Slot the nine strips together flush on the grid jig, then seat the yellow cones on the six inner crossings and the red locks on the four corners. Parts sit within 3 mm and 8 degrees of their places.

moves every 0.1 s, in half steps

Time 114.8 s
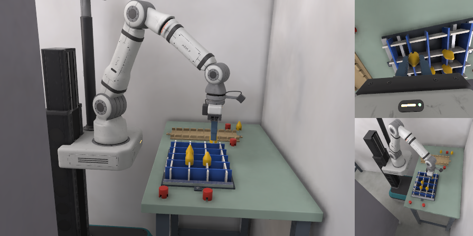C516 R532590504501600501485501401027e464484544

R452526428497494501500
R472530456
R489524480
R497512494
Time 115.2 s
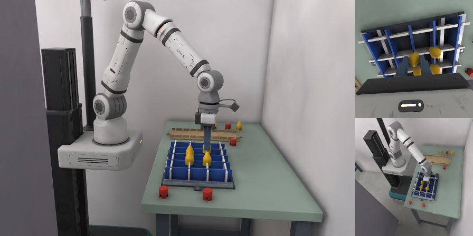C516 R527595495500600500487500401027e464485539

R498504499
hold
hold
R500504500502502501500
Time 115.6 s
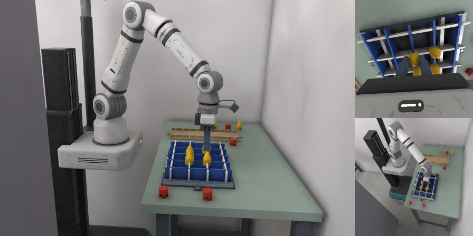C516 R527596495500600500486500401027e464485539

R500508500502504501500
R501514498
R500518500
R500518500
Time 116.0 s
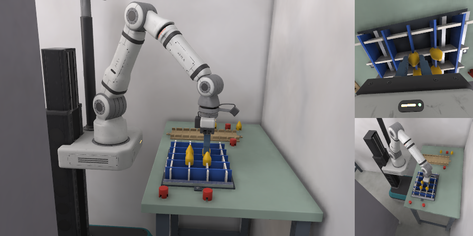C516 R527599495500600501485501401027e466486538

R500514500
R500508500
hold
hold
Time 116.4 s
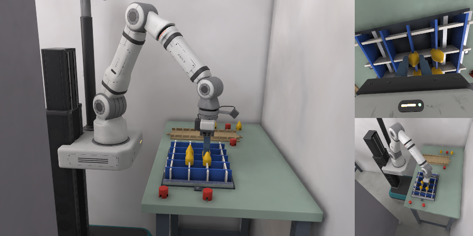C516 R527600495500600501485501401027e466486537

R500500500500500500517
hold
hold
hold
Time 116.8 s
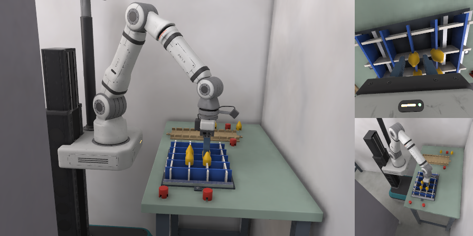C516 R527601495500600501485501401044e466486537

R500500500
hold
R500492500
R500476500
R501452505
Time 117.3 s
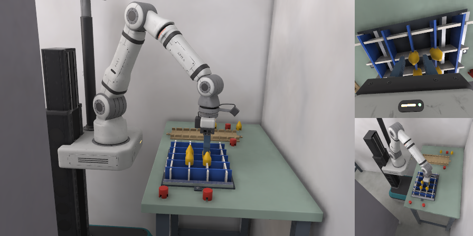C516 R527597495500600501485501401044e466486538

R502428513
R504428533
R511446557
R516470584
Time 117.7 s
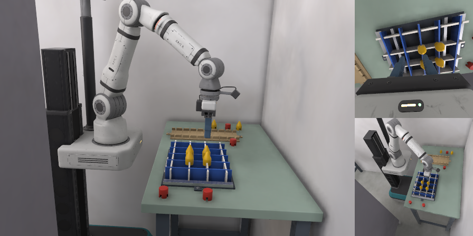C516 R528585504500600500485500401044e460482545

R521486607
R521496622500500500500
R523500627
R523500627
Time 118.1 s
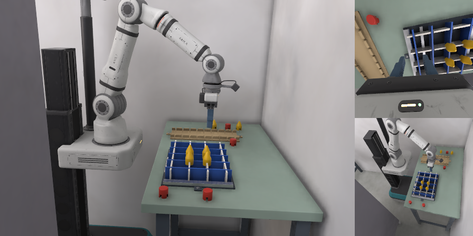C516 R533584529500600500485500401044e457480554

R525500628
R525500628
R525500628
R523500627
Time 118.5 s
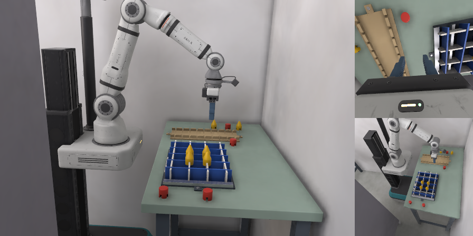C516 R537584556500600500485500401044e457479561

R523500627
R525500628
R525502628
R525500628501500498500
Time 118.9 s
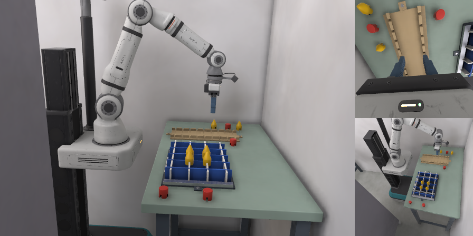C516 R542584582500600500485500401044e461480569

R525500628
R522506620
R521518603
R516536576
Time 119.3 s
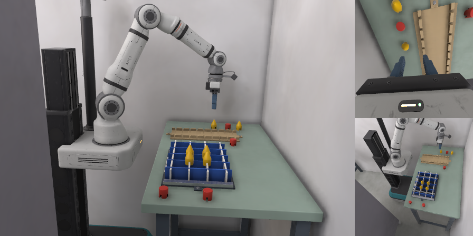C516 R546586606500600500485500401044e468484578

R510560550
R505566526
R503554511
R501532503
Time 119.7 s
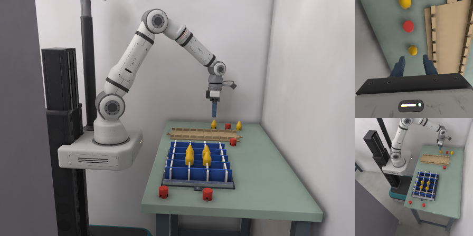C516 R547597611500600500485500401044e475488582

hold
hold
hold
hold
R502514501
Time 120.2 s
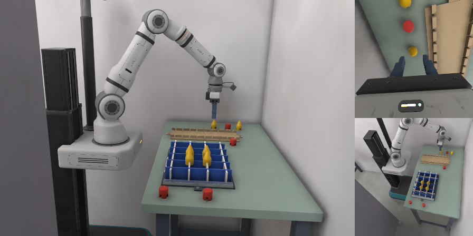C516 R547598611500600500485500401044e475488583

R504528505502500501500
R504540505
R503542502
R500538500
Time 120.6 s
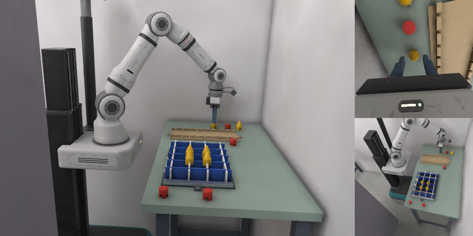C516 R548606611500600501485501401044e479491584

R500530500
R500518500
hold
hold
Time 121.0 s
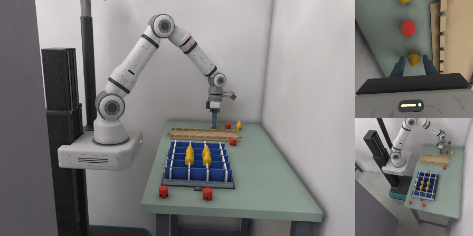C516 R548610611500600501485501401044e482493585

hold
R500498500500500500460
R500498500500500500460
R500500500500500500460
hold
R500500500500500500465
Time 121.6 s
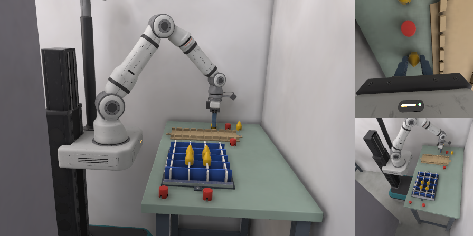C516 R548610611500600501485501401028e482493585

hold
hold
hold
R498490499
R498476499
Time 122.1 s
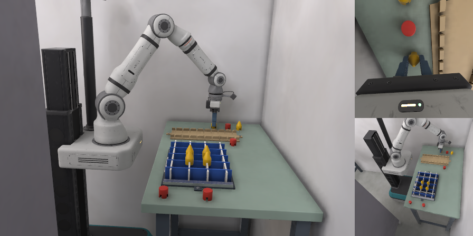C516 R548609611500600501485501401027e481492585

R495456488498502499500
R491438472498506499500
R480432444500510500500
R471438416502516501500
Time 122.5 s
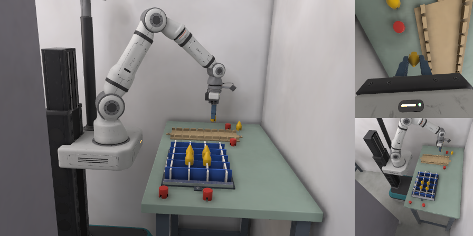C516 R545597603500600501480501402027e474487580

R464452395500520500500
R460466386499520502500
R459478383499520502500
R459488381499520502500
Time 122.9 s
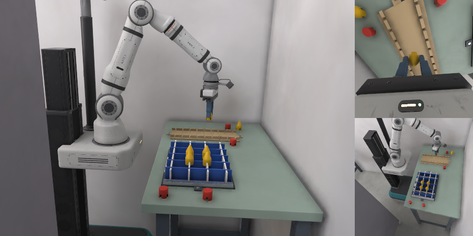C516 R537590580500600501465501406027e462481570

R459494381498520499500
R457496380498520499500
R457498380497520501500
R460500379499520502500
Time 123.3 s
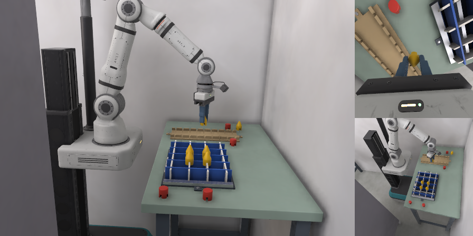C516 R528589555500600501452501412027e453478562

R460502379499520502500
R458502378497520501500
R457502380497520501500
R459502381497518501500
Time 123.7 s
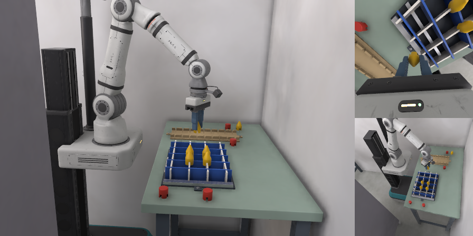C516 R520590530500600501440501420027e449477557

R462510387499514502500
R467518402499510502500
R477526429
R487530460
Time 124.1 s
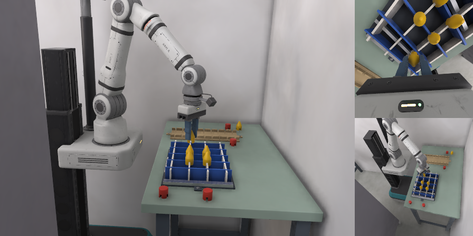C516 R514594512500600501435501424027e451478551

R494524483
R499512495
hold
hold
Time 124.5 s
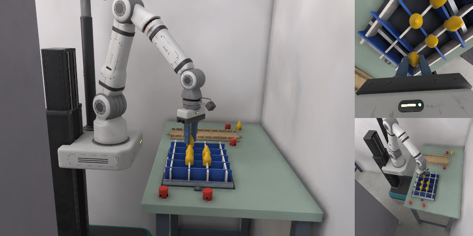C516 R513596511500600501435500424027e453479549

R501504498499498497500
R501510498498496496500
R500514500
R500516500
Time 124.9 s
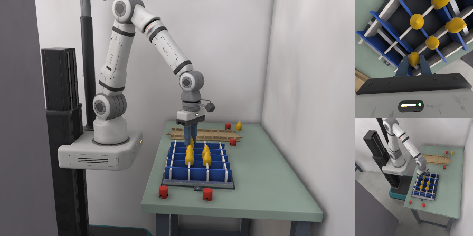C516 R513598511501600499437501423027e453479549

R500518500
R500516500
R500510500498500499500
hold
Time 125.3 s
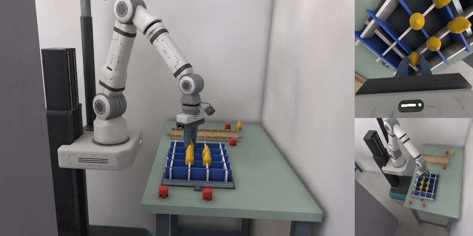C516 R513601510502600499437500423027e455480548

R500502500
hold
R500502500500500500517
hold
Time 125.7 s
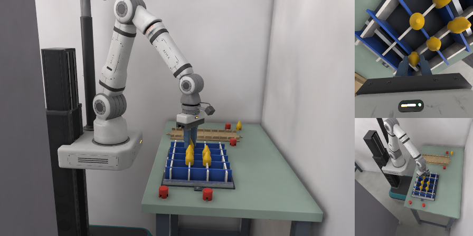C516 R513601511502600499437500423030e455480548

hold
hold
R500496500
R500482500
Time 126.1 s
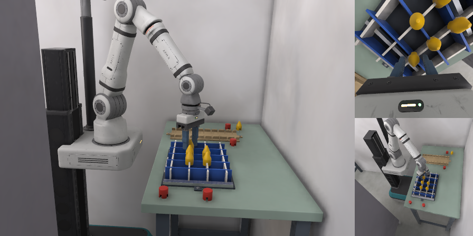C516 R513601511502600499437500423044e455480548

R502464501
R505440507
R511426516
R525436536500498500500
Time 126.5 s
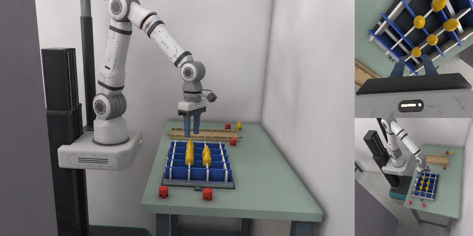C516 R515588513502600499437500423044e449478552

R540458558
R556480582502498501500
R566492597502496501500
R571500604
